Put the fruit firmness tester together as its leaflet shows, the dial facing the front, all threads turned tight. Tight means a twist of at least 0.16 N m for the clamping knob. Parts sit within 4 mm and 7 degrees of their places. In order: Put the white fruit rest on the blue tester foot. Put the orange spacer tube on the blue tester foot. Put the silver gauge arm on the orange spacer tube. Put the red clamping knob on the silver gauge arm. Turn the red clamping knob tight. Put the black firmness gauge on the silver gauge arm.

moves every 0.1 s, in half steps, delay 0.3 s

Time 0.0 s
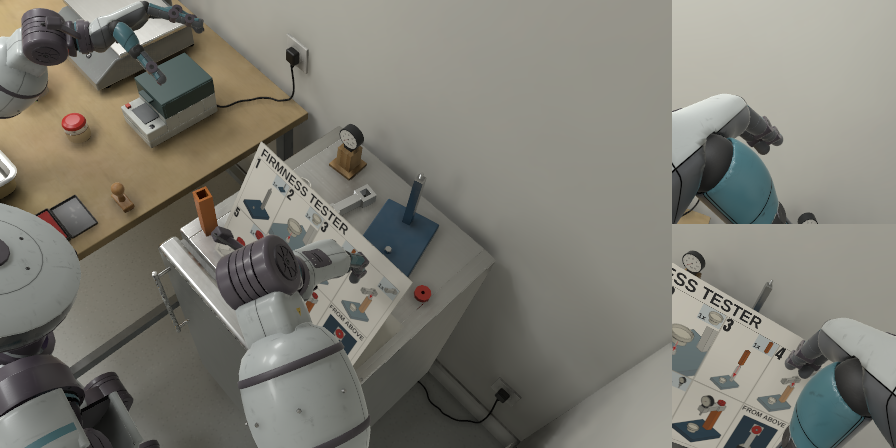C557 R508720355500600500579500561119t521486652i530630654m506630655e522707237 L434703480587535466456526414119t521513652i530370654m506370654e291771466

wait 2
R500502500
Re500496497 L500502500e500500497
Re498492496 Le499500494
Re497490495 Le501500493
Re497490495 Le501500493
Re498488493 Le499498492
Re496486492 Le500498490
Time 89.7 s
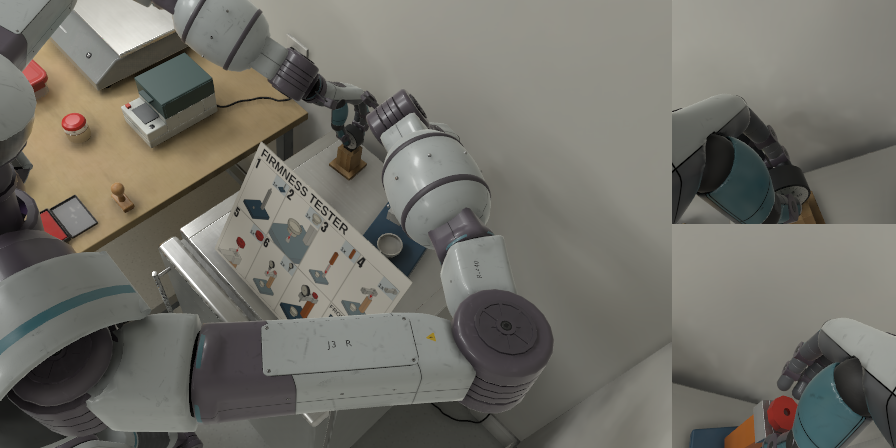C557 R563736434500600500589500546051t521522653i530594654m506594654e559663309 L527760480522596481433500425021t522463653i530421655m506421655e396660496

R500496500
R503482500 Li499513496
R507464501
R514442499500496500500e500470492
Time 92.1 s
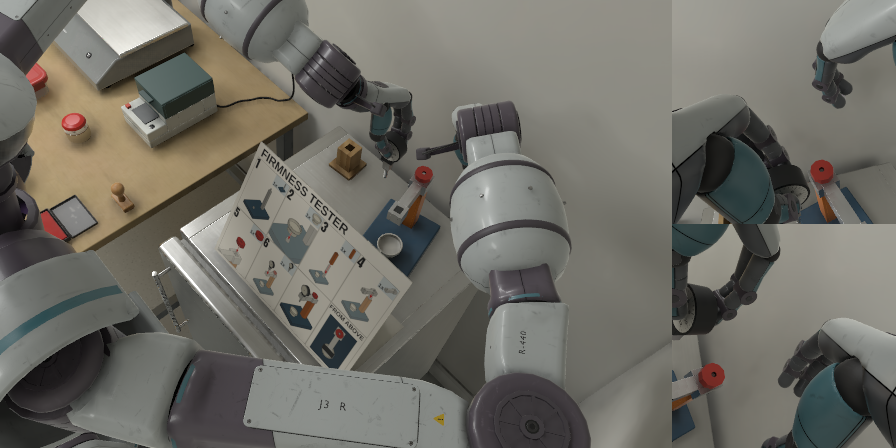C557 R580710420528596504500496600060t521518653i530598654m505599654e557651280 L544714433523596482437500422019t522461653i529422654m506422654e420634484

R515486478495462490500 L506498443500490500500e544494470
R518484481495462490500 L502514472e528504482
R518482484495462490500 L500520492
R515484484495462490500 L499518501
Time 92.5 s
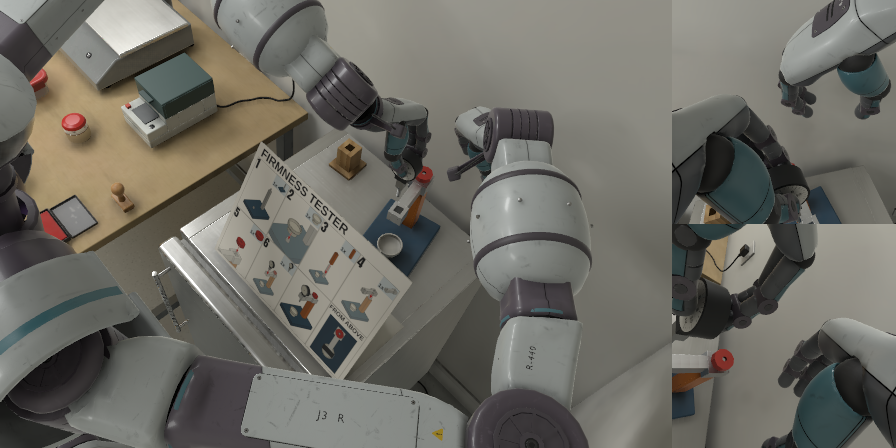C557 R583707416533594510472500596060t521518653i530598654m505599654e557652276 L548707416524596483441500419019t522461653i529422654m506422654e432628475

R515484484495462490500
R518480481495462490500
R519484479494462492500
R516486480494466492500 Lt501482495
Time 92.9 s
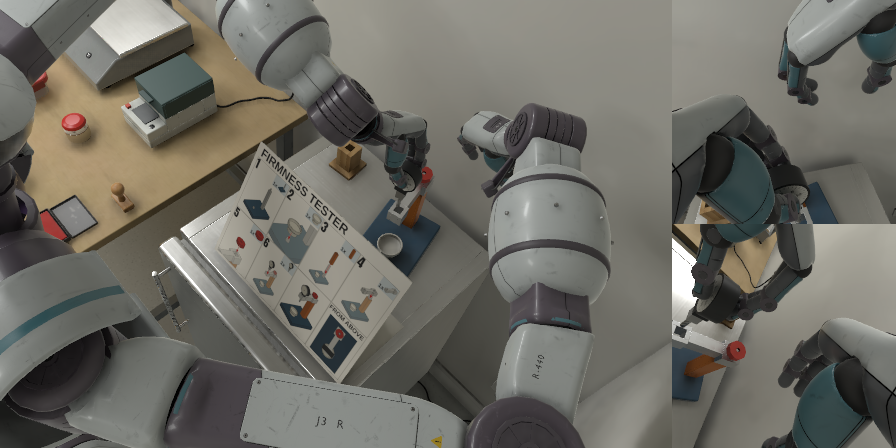C557 R586703413536592517447505585060t521518653i530598654m505599654e557653275 L548711414524596484443500418019t522461653i529422654m506422654e436629473

R514486485495470493500e502494510
R511488488495476493500
R508490491497480494500
hold
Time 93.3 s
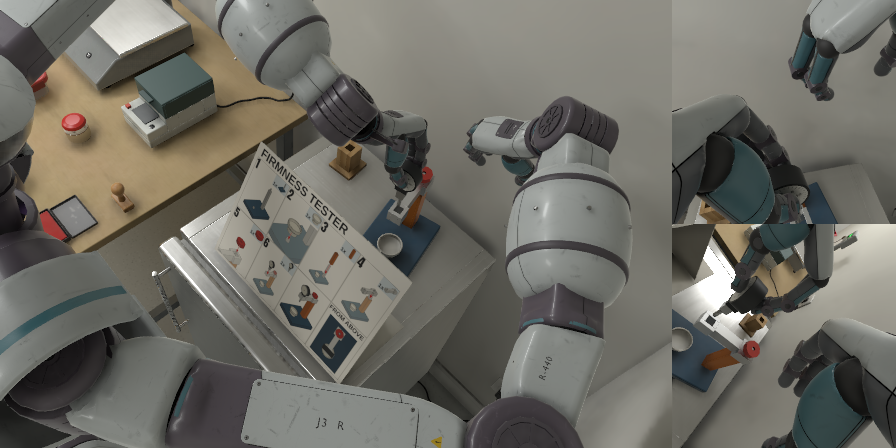C557 R590700409536590523428511568060t521518653i530598654m505599654e557654276 L548710414524596484443501418019t521461653i529423654m506422654e436629473

hold
hold
L503512500503498500500
L506524500506496500500
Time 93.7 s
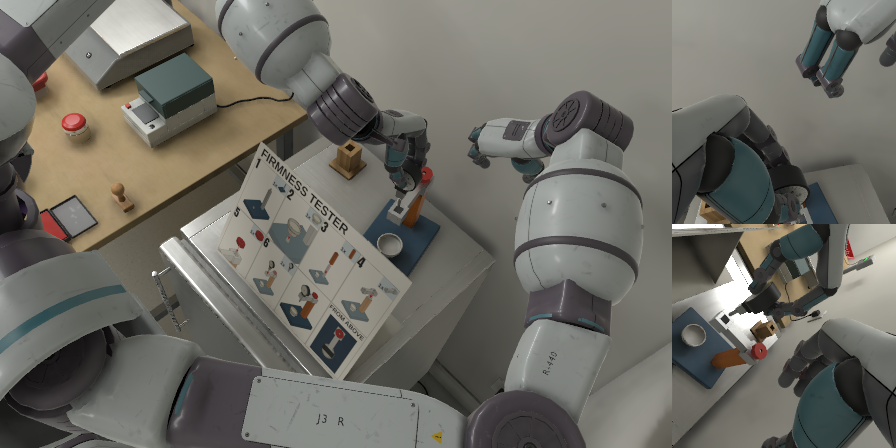C557 R591698408536589527421514559060t521518653i530598654m505599654e557654277 L548710414524596484443501418019t521461653i529423654m506422654e436629473

L507536498
L506538500e514518497
L500538503e508516500
L499532501e506516500
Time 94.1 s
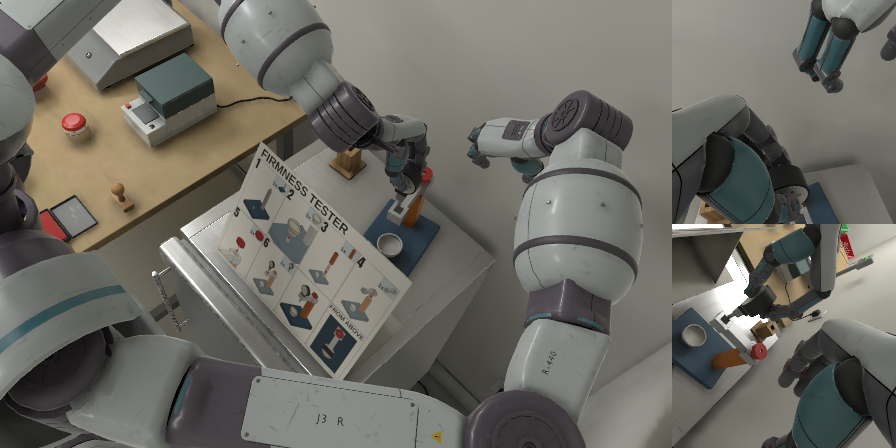C557 R591698408536590526421514560060t521518653i530598654m505599654e557654277 L549714414525596486444502417019t521461653i529423654m506422654e438631472

L499522499e506514500
L500516500e504510498
L499518499e504510501
L500516500e503508500
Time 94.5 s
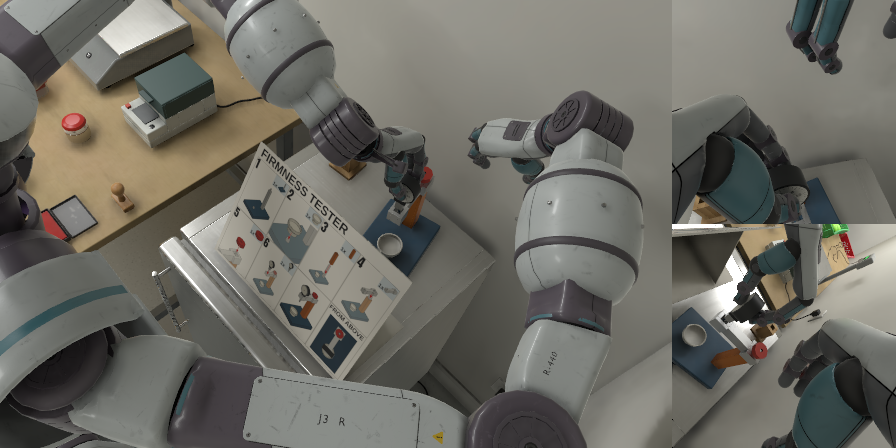C557 R591698408536589526421514560060t521518653i530598654m505599654e557654277 L549721414525596486444503417019t521461653i529423654m506422654e440634472

L500524500e506514500
L500526500e506516500
L500528500e506518500
R500500500 L500524500e506516500
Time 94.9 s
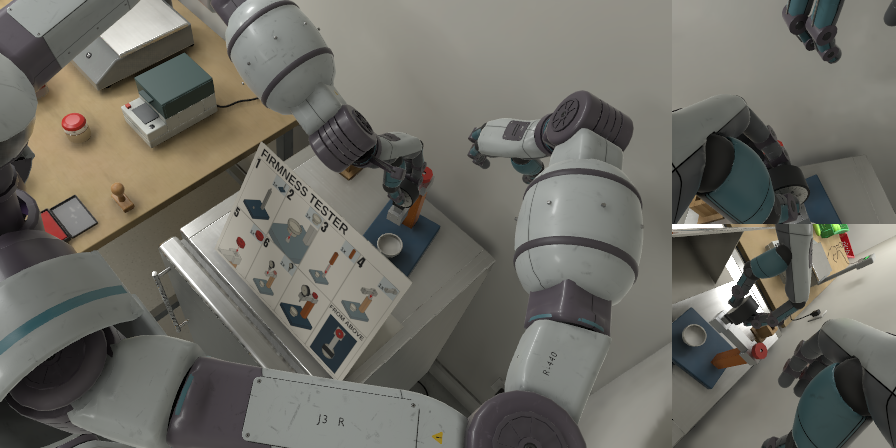C557 R591698408536590526421514560060t521518653i530598654m505599654e557654277 L549725414525596486444503417019t521461653i529423654m506422654e441636472

L500514500e503508500
hold
hold
hold
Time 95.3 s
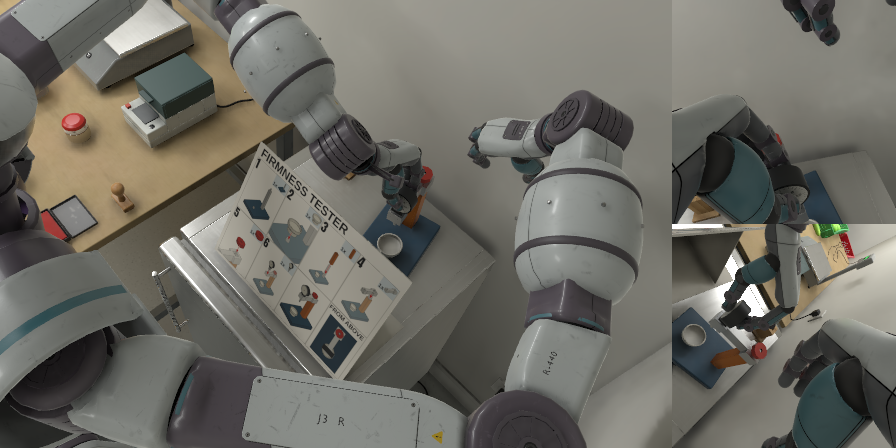C557 R591698408536589526421514560060t521518653i530598654m505599654e557654277 L549730414525596486444503417019t521461653i529423654m506422654e442640472

Lt501486496i500510497m500505498
L500500500t500495499i500503499m500502499
Lt500501500i500499500m500499500
hold
Lt500501500i500499500m500499500
Lm500499500
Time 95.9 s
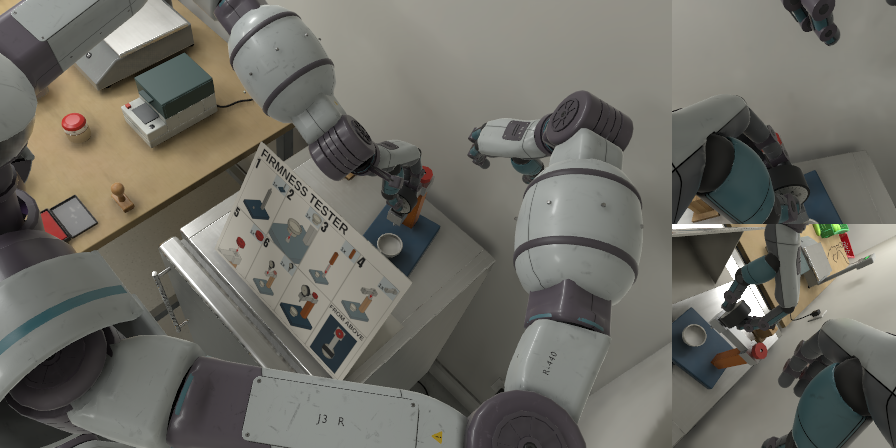C557 R591698408536590526421514560060t521518653i530598654m505599654e557654277 L549730414525596486444503417021t521462653i529421654m506421655e442640472

Lt500503500i500497500m500497500
L499498501t500507500i500493500m500493500
L494484503t500510500i500491500m500491500
L490466505t500507500
L486446506e478464507
L479434508i501500500m501500500e471456508
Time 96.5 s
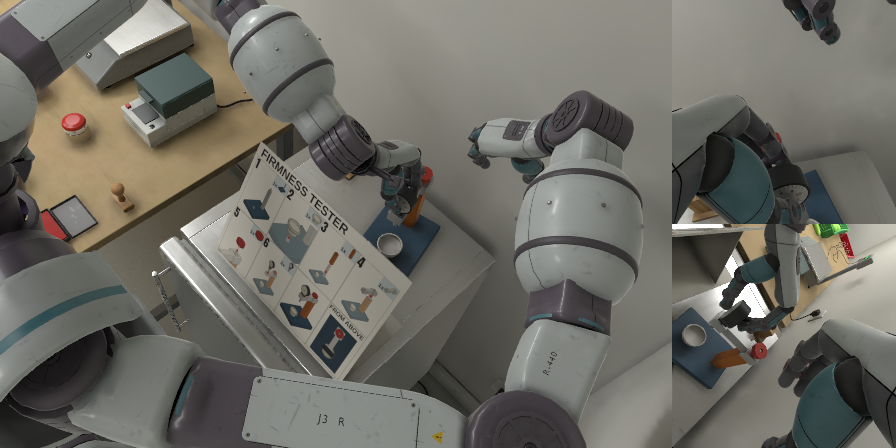C557 R591698408536590526421514560060t521518653i530598654m505599654e557654277 L549730414525596486444503417032t521468653i530416655m506415655e442640472

L466424507t500503500i500497500m500497500e459450512
L455422505t500507500i500494500m500494500e454450515
L448420501t500510500i500490500m500491500e450448513
L446426499t500511500i500489500m500489500e452456513
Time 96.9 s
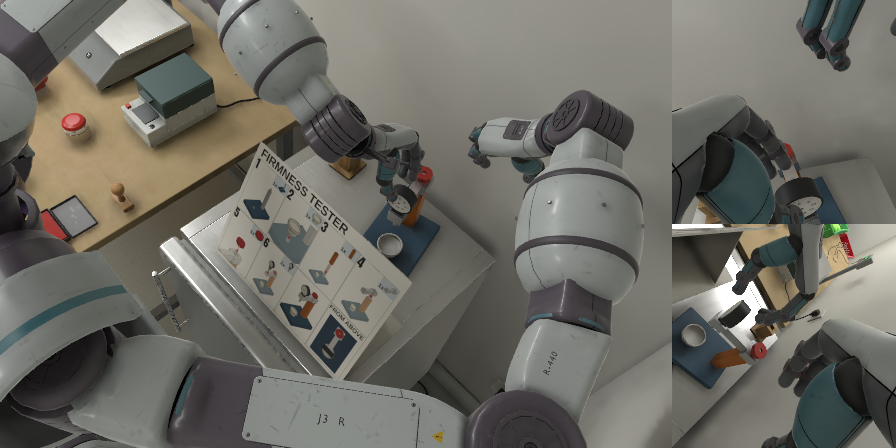C557 R591698408536589526421514560060t521518653i530598654m505599654e557654277 L546718415525596487444503417042t521473653i530411655m506411655e437634473

L457440499t500508500e461460507
L472464498
L489482500
L497494500
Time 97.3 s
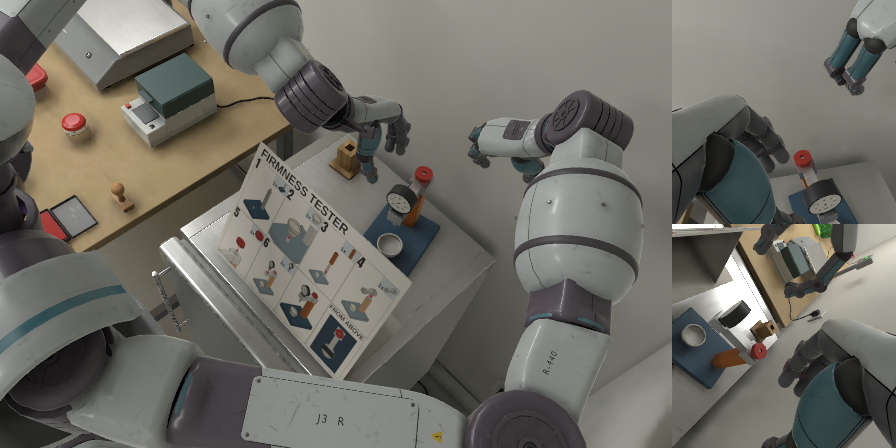C557 R591698408536589526421514560060t521518653i530598654m505599654e557653277 L535702416526596486444503417065t521484653i530399655m506399655e427624477

hold
hold
hold
hold
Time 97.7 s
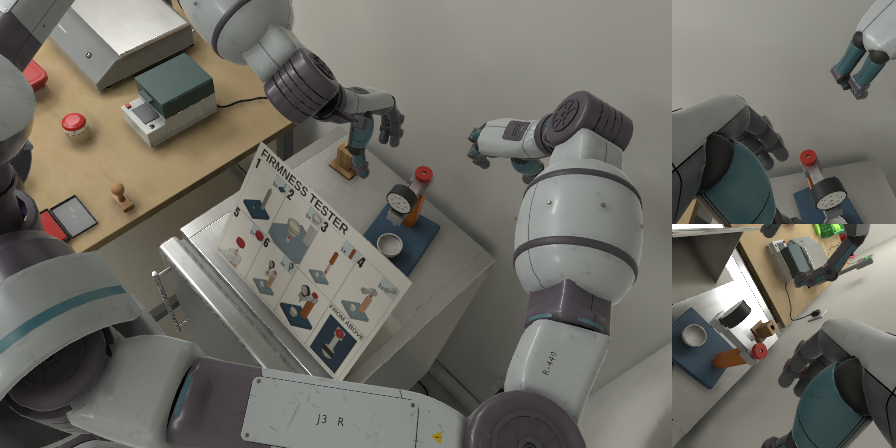C557 R591698408536590526421514560060t521518653i530598654m505599654e557654277 L533699415525596486444503417069t521487653i530397655m506397655e424620477

hold
hold
hold
hold
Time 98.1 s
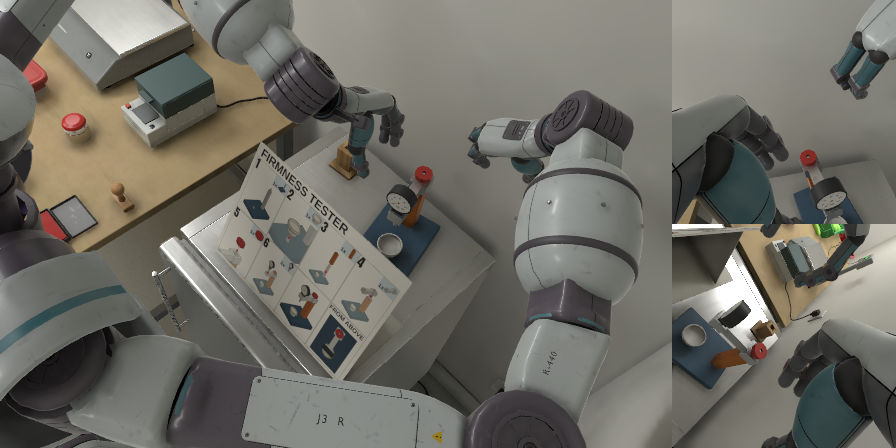C557 R591698408536589526421514560060t521518653i530598654m505599654e557654277 L533699415525596486444503417069t521487653i530397655m506397655e424620477

hold
hold
hold
hold
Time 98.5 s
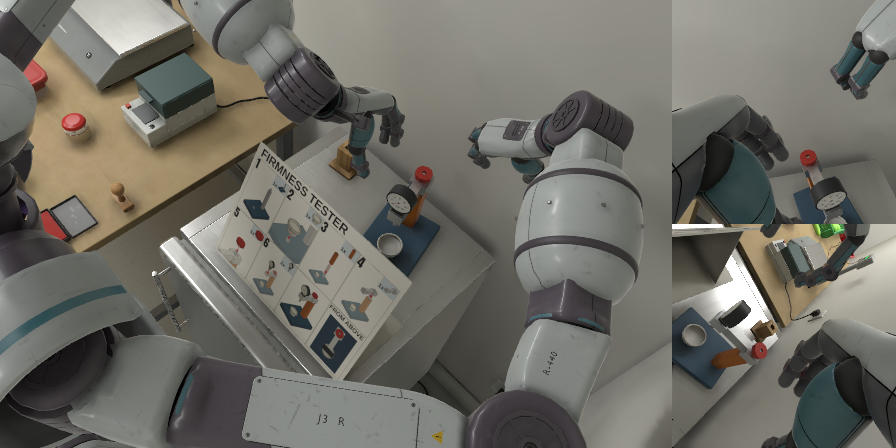C557 R591698408536590526421514560060t521518653i530598654m505599654e557654277 L533699415525596486444503417069t521487653i530397655m506397655e424620477

hold
hold
hold
hold
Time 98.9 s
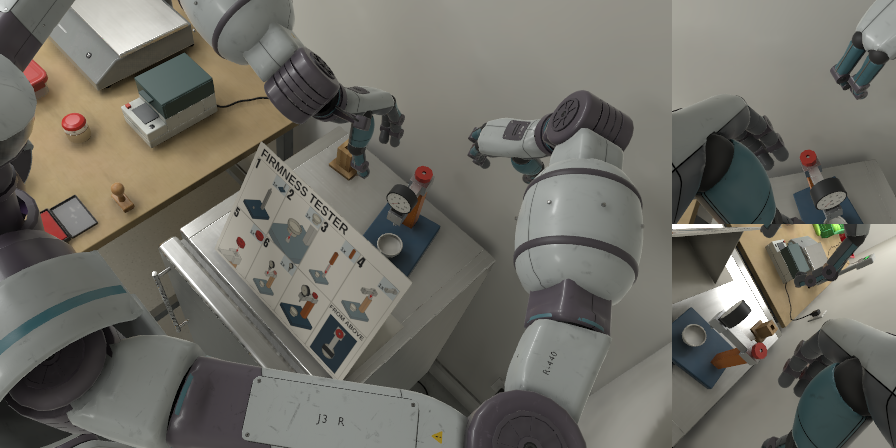C557 R591698408536589526421514560060t521518653i530598654m505599654e557654277 L533699415525596486444503417069t521487653i530397655m506397655e424620477

done
